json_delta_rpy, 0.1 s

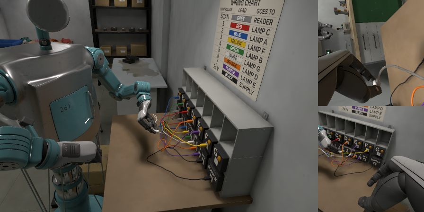R 359 -202 288, -23 45 -86, 83 56 8, 16, tips 16 25 125, 15 69 126, 7 44 74. L 416 169 178, 73 -8 -68, 11 99 0, 1, tips 17 -35 124, 16 -56 125, 6 -46 63. Base. Camera 691 -535 692, -31 83 -46, 93 36 3

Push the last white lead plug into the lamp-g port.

{"left": {"position": {"x": 18.2, "y": -14.6, "z": 1.0}, "rotation": {"roll": -0.2, "pitch": -0.7, "yaw": -1.0}, "grip": 0.00}}
